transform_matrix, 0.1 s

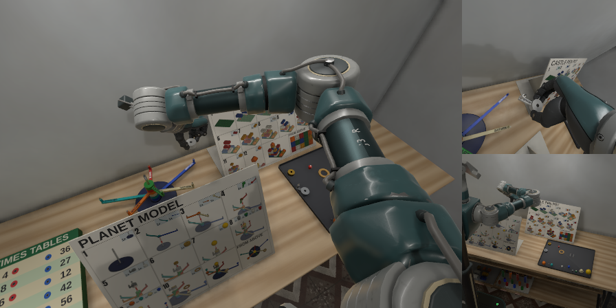R 577 -106 231, -1 -1 -100, 65 -76 0, 22, tips 15 28 124, 24 64 126, 6 66 125, -10 43 56, -22 42 51. Base. Head -24 50. Camera 125 -35 703, 59 -26 -77, -41 -91 0
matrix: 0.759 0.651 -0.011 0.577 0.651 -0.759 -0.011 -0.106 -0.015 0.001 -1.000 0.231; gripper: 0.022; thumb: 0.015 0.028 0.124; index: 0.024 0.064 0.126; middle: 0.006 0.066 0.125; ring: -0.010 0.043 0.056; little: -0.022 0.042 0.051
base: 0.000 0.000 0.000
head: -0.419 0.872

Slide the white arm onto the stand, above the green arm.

matrix: 0.736 0.677 -0.001 0.582 0.677 -0.736 -0.006 -0.047 -0.004 0.004 -1.000 0.241; gripper: 0.008; thumb: 0.017 0.047 0.118; index: 0.022 0.054 0.123; middle: 0.006 0.057 0.122; little: -0.021 0.041 0.052
